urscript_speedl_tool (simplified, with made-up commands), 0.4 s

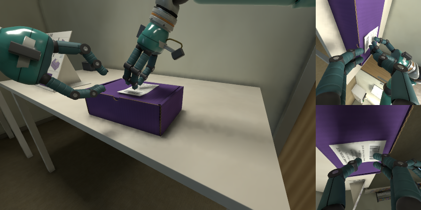R -60 91 370, -44 89 8, -40 -11 -91, 26, tips 0 -24 147, 12 19 147, -12 19 147. L -133 68 295, 68 46 57, 23 -87 43, 22, tips 0 20 146, 12 -19 147, -12 -19 147. Base. Head 0 24. Camera 201, 0 41 91, 100 0 0

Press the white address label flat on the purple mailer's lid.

right: speedl(in_tool([0.014, 0.012, 0.035, 0.00, 0.00, -0.02]), a=5)
right: rq_move(211)
right: set_thumb([0.000, 0.000, 0.000])
right: set_index([0.000, 0.000, 0.000])
right: set_middle([0.000, 0.000, 0.000])
left: speedl(in_tool([0.000, 0.000, 0.000, 0.00, 0.00, 0.00]), a=5)
left: rq_move(212)
left: set_thumb([0.000, 0.000, 0.000])
left: set_index([0.000, 0.000, 0.000])
left: set_middle([0.000, 0.000, 0.000])
set_base([0.000, 0.000, 0.000])
set_head([0.00, 0.00])
